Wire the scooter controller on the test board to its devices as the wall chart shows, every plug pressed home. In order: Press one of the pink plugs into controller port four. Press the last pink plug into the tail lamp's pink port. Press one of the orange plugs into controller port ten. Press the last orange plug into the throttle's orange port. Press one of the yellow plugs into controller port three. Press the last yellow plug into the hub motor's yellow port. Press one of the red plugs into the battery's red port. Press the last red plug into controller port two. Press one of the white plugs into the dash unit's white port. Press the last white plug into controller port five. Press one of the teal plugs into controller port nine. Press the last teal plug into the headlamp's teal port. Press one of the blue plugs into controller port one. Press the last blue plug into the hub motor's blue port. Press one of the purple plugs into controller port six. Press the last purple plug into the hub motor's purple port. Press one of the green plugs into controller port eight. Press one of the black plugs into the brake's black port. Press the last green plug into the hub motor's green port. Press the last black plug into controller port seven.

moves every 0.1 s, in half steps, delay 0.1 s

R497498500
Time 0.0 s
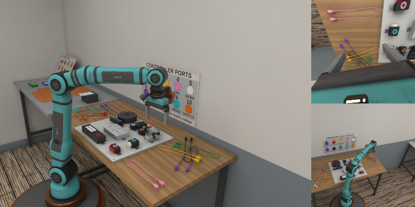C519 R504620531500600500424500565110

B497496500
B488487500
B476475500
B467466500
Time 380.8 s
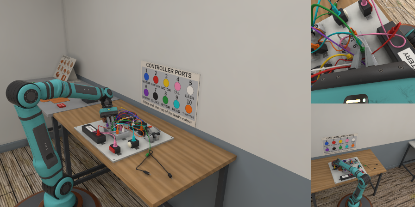C519 R434662597529574439409500458012

hold
hold
hold
R498496499500500500510
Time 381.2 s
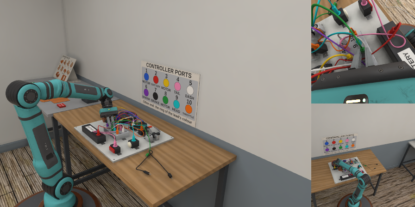C519 R434662597529574439409500457012

R498496499500500500507
hold
hold
R498498499
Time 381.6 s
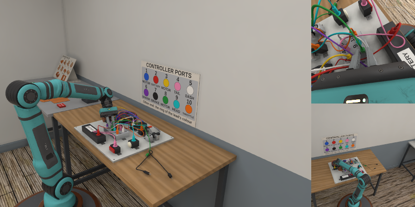C519 R434661597529574439409500457019

R497490501
R495476506
R491450514502506501500
R489420519505514503500
R486384520514532504500
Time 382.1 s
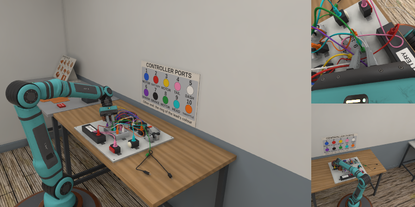C519 R434659597528574439409500458019

R488358517524550506500
R497344501534570507500
R510344482540584507500
R528370457541588501500
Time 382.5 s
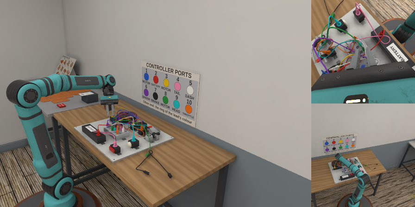C519 R432640600514580442403501477019

R542398434540588499500
R554430418538582494500
R561458406535578490500
R569478400532576486500
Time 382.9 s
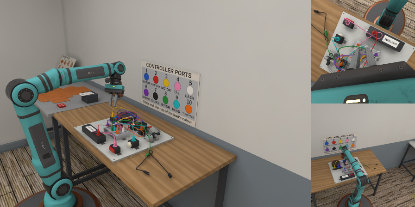C519 R437623593491591460403500523019

R573490392530576483500
R576494388529578478500
R578496385529580474500
R580498382528586467500
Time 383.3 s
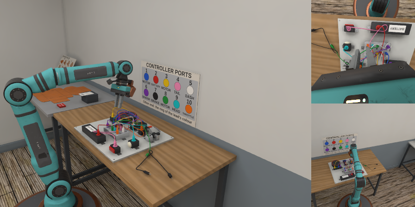C519 R448621578486597482419499559019

R581500384526592460500
R577502392521596455500
R570506402517598451500
R561514412511600447500
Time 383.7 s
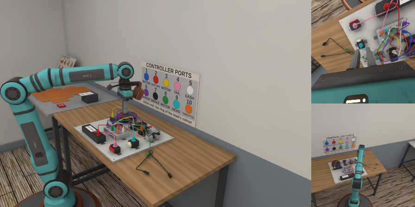C519 R460621561499600500454500589019

R555524418506600447500
R554534422500598445500
R550540426494594447500
R547544432490584452500
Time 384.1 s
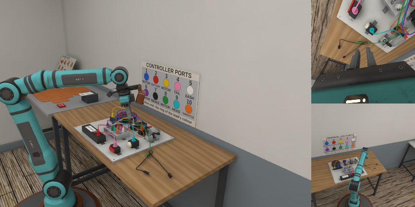C519 R470624548525597499505500600019

R542546440487570462500
R536546452490552472500
R531546464490534480500
R524544477
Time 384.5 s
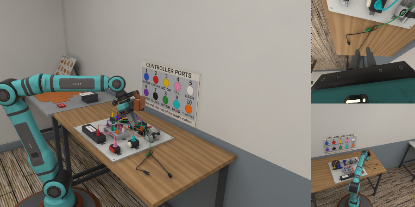C519 R476630539541589481544500590019

R516540484
R513532490
R507522492
R504514495
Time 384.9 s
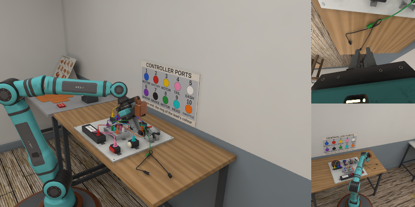C519 R480637536543587475551500586019

R502508496
R501504497
hold
hold
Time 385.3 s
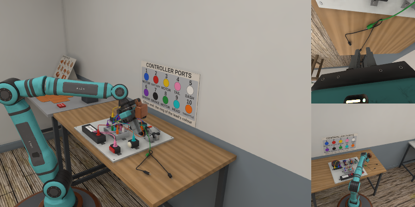C519 R481639536543587475551500586019

hold
R499490498
R499482494
R498480480498504497500
R498488462496506493500
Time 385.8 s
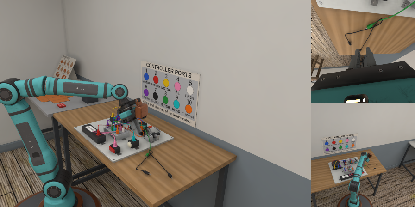C519 R481638535543587475550500586019

R501514430493508488500
R502540403491510485500
R504568387490512483500
R505586384489512483500
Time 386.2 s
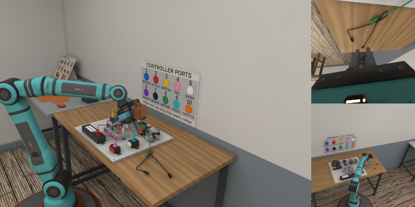C519 R481639527546584471553500585019

R507594400490510485500
R511594420491508487500
R516582445
R518568463
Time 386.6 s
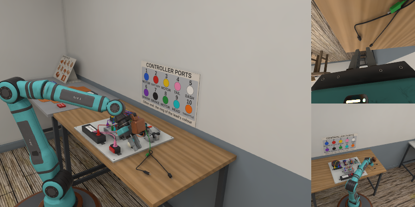C519 R483652512551578464558500581019

R517552476498502497500
R514540482
R512526489
R507516492
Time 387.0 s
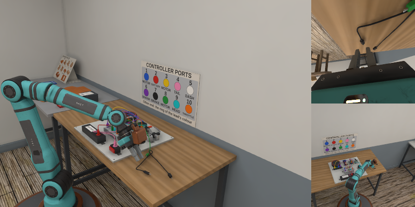C519 R486663507552577462559500581019

hold
hold
hold
hold
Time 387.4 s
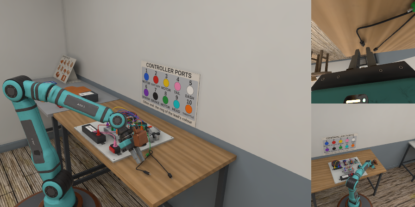C519 R487664506552576462559500581019

R502506493501498502508
R509514486502494503500
R519528479505492506500
R526538474505490506500
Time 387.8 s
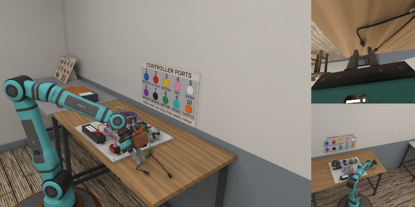C519 R488666505552578464558500582027

R527540476
R524536479502496503500
R517528486
R511518491
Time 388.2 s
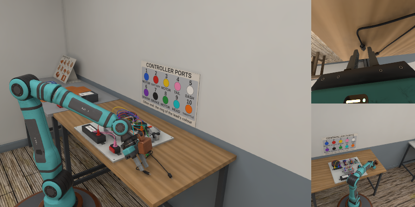C519 R492672502551579467555500584027

R506510494
hold
hold
hold
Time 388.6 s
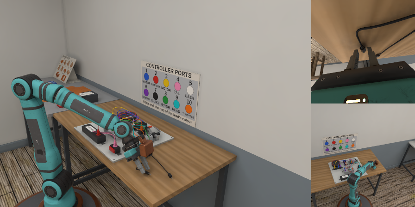C519 R493674501551580467555500583027

R497498499
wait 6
R497498499500500500473
hold
hold
hold
